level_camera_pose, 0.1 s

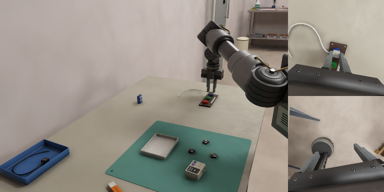R 1001 323 1178, 0 100 0, 99 0 14, 110. L 352 533 1347, 0 100 0, 87 0 -48, 21. Base. Camera 576, -2 38 92, 100 4 0
R750581545500600500599500514110 L588633587500600500587500452021 B500500500

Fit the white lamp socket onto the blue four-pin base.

L588633587499600500587500452036
